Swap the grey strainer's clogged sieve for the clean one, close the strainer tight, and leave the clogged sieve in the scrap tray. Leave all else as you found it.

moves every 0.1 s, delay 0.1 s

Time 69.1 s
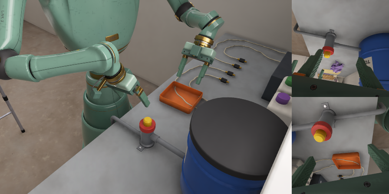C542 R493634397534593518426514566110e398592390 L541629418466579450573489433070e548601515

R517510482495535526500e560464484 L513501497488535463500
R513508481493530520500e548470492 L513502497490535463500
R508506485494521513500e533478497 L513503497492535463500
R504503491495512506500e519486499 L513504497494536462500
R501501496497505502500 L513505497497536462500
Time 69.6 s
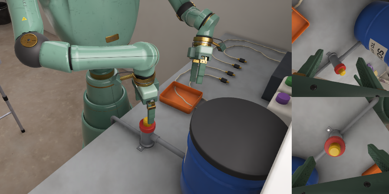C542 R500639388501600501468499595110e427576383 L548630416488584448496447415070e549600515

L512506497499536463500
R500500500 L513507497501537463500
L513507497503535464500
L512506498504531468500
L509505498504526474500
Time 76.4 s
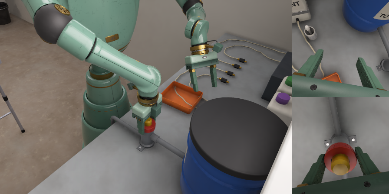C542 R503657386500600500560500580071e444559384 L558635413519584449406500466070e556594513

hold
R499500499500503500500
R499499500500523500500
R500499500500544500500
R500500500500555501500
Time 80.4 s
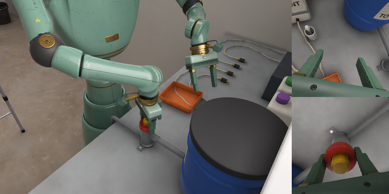C542 R503657386500600500450500587057e434579388 L558635413519584449406500466070e556594513

R500499502500442500500
R499499502500442501500
R499499502500441501500
R500499502500442500500
R500499502500442501500
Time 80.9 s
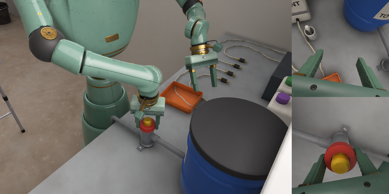C542 R503656386500600500401500489057e436572385 L558635413519584449406500466070e556594513

R500499502500442501500
R500499502500442500500
R499499502500442500500
R499499502500442500500
R500499502500442500500
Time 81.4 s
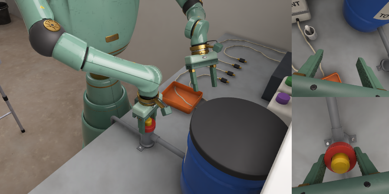C542 R503656386500600500450500414057e438568384 L558635413519584449406500466070e556594513

R500499502500442500500
R500499502500442500500
R500499502500442500500
R500499502500442500500
R500499502500442500500
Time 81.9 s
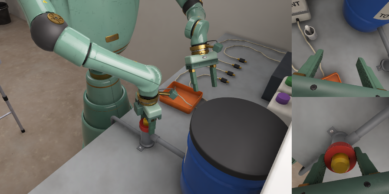C542 R503656386500600500558500419057e441563384 L558635413519584449406500466070e556594513

R500499502500442500500
R500499502500442500500
R500499502500442500500
R500499502500442500500
R500499502500442500500
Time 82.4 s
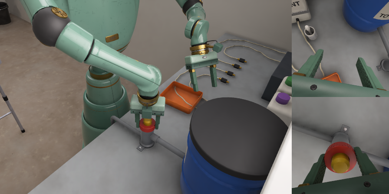C542 R503656386500600500600500509057e443560384 L558635413519584449406500466070e556594513

R500499502500442500500
R500499503500445500500
R500499503500465500500
R500499503500486500500
hold
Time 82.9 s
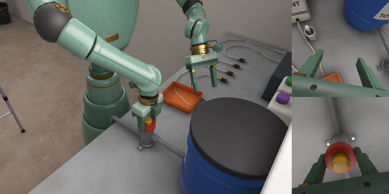C542 R503656385500600500562500579057e444558384 L558635413519584449406500466070e556594513

hold
R500499502500500500514
hold
R500499502
hold
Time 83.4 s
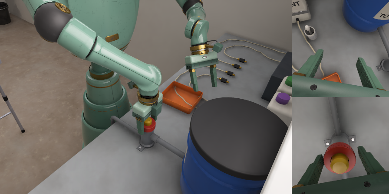C542 R503656386500600500560500580071e445558384 L558635414519584449406500466070e556594513

R500500500500504500500
R500500500500523500500
R499499500500544500500e494507498
R499499500500555500500
R499500500500557500500
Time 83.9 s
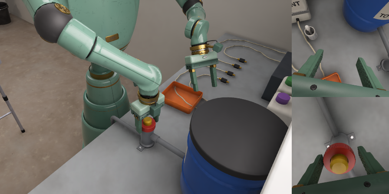C542 R503656386500600500582500557071e444559384 L558635414519584449406500466070e556594513

R500500500500558500500
R500500500500558500500
R500500500499557500500
R500500500499557500500
R500499500500557500500
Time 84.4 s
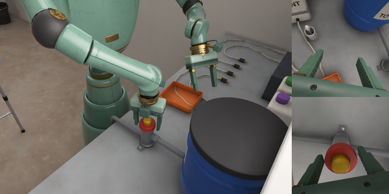C542 R503656386500600500591500458071e442563384 L558635414519584449406500466070e556594513

R499499500500557500500
R499500501500558500500
R500500500499558500500
R500500500499557500500
R500500501499557500500
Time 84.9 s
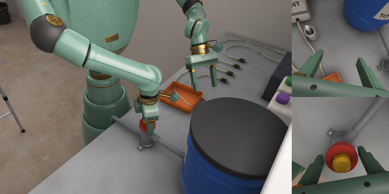C542 R503656386500600500508500400071e440566384 L557635414519584449406500466070e556594513

R500499501500557500500
R499499500500557500500
R499500500499557500500
R499500500499557500500
R500500500500558500500
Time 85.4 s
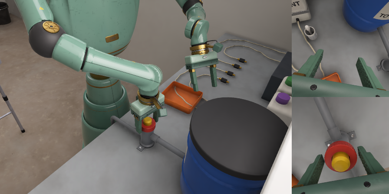C542 R503656386500600500418500442071e437570384 L558635414519584449406500466070e556594513

R500500500500558500500
R500500500499557500500
R500499501499557500500
R500499501500557500500
R499500501500557500500
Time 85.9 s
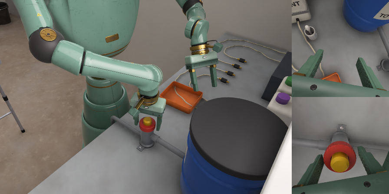C542 R503656386500600500409500542071e435575386 L558635414519584449406500466070e556594513

R500500500500557500500
R500500500500553500500
R500500500500534500500
R499500500499513500500
hold
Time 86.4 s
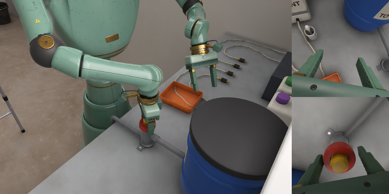C542 R503656386500600500477500597071e433580388 L558635414519584449406500466070e556594513

R500499501500500500476
R500499501
hold
hold
R500499502501496500500
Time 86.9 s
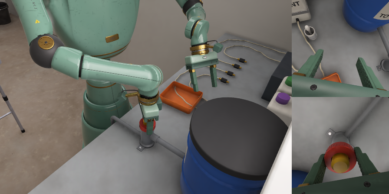C542 R503656386500600499480501598057e433580388 L558635413519584449406500466070e556594513

R500499502501476500500
R500499502501455500500
R500499502501444500500
R500499502501442500500
R500499502501442501500
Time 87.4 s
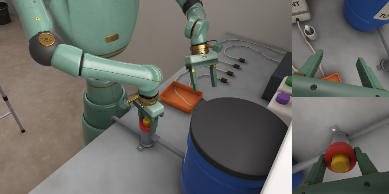C542 R503656385500600500425501567057e434576386 L557635413519584449406500466070e556594513

R500499503500442501500
R500499503500443501500
R499499503500443501500
R499499503500442501500
R499499503500442501500
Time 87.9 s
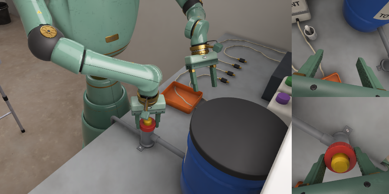C542 R503656385501600500402501480057e436572385 L557635413519584449406500466070e556594513

R500499503500442501500
R500499503500442501500
R499499503500442501500
R499499502500442500500
R499499502500442500500
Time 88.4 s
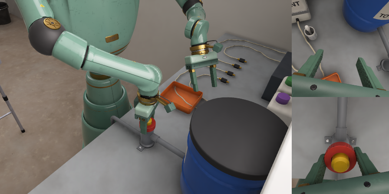C542 R503656386500600500469500405057e439567384 L557635413519584449406500466070e556594513

R500499502500442500500
R500499502500442500500
R500499502500442500500
R500499502500442500500
R500499502500442500500
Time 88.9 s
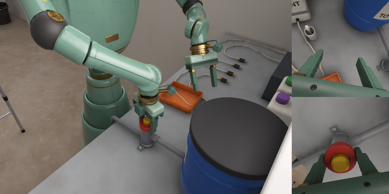C542 R503655386500600500567500426057e441563383 L557635413519584449406500466070e556594513

R500499502500442500500
R500499502500443500500
R500499502500443500500
R500499502500442500500
R500499502500442500500
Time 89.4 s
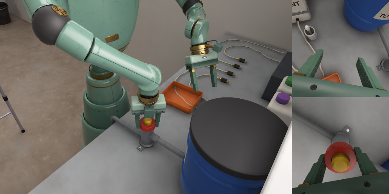C542 R503655386500600500598500520057e443559383 L557635413519584449406500466070e556594513

R500499502500446500500
R500499502500465500500
hold
hold
hold
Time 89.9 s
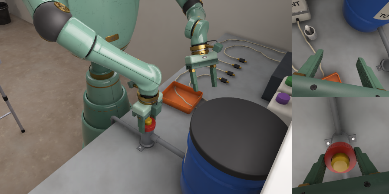C542 R503655386500600500560500580057e444558384 L558635413519584449406500466070e556594513

R500499502500500500514
hold
R500499502
hold
R500500500500512500500
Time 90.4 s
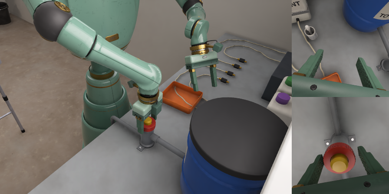C542 R503655386500600500560500580071e444558384 L558635414519584449406500466070e556594513

R500500500500534500500
R499500500500551500500
R499499500500557500500
R500499500500558500500
R500500500500558500500e494508499
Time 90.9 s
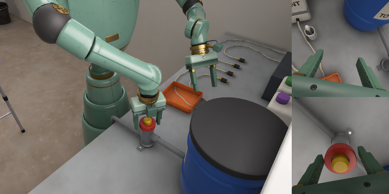C542 R503655386500600500598500519071e443559383 L558635414519584449406500466070e556594513

R499500500500557500500
R499500500499557500500
R501499501499557500500
R500500501500558500500
R500500500500558499500
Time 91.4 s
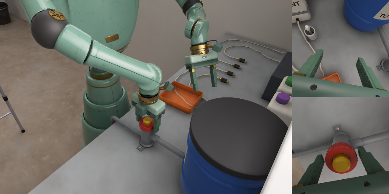C542 R503655386500600500557500418071e441563383 L558635414519584449406500466070e556594513

R499500500499557500500
R499500500499557500500
R500499500500557500500
R500499500500557500500
R499500501500557500500
